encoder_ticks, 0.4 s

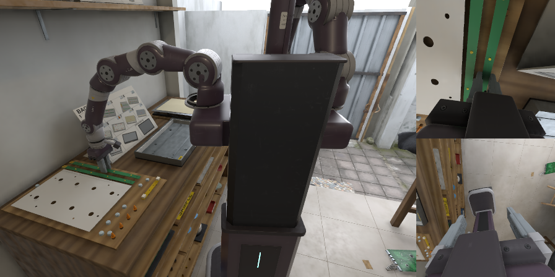R joints -17 20 19 126 0 15 17, 334 -103 267, 0 0 -100, 0 -100 0, 94. L joints 80 79 15 58 0 29 -5, 138 656 30, 0 0 -100, 97 -25 0, 17. Torso joints 888. Base. Camera -628 131 637, 87 6 -50, 6 -100 -1
1854,2277,2260,3480,2049,2223,2241,94,2964,2949,2215,2703,2046,2373,1995,17,888,0,0,2048

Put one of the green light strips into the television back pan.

1854,2277,2260,3480,2049,2223,2240,94,2955,2815,2254,2820,2044,2354,2056,0,888,0,0,2048
